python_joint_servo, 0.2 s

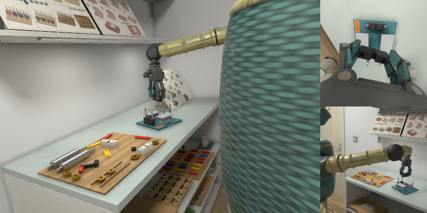R joints 112 41 64 89 -73 -80 -38, 831 -244 165, 0 0 -100, 99 -16 0, 75. Torso joints 621. Base. Camera -102 480 395, 76 -60 -24, -63 -77 -7
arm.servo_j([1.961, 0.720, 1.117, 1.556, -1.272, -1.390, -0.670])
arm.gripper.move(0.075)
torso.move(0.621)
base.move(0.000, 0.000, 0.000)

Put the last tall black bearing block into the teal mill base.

arm.servo_j([1.951, 0.764, 1.122, 1.525, -1.290, -1.415, -0.874])
arm.gripper.move(0.066)
